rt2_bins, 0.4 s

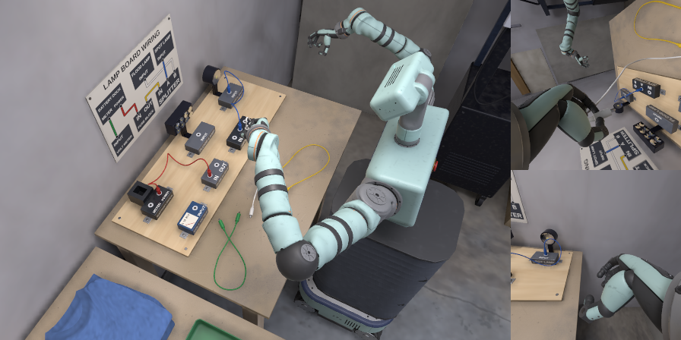R 471 -401 1082, 23 52 -82, 91 -41 0, 24, tips 13 14 90, 13 65 92, 5 36 62. L 474 161 1208, 80 -16 -58, 19 98 -1, 3, tips 15 -27 91, 16 -46 92, 6 -38 53. Base. Camera 93 855 2120, 26 -51 -82, -89 -45 0

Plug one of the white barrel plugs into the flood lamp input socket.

0 128 128 128 128 128 128 179 128 128 128 128 128 128 128 128 128 190 102 97 127 128 151 255 130 123 123 130 131 122 128 128 128 128 128 128
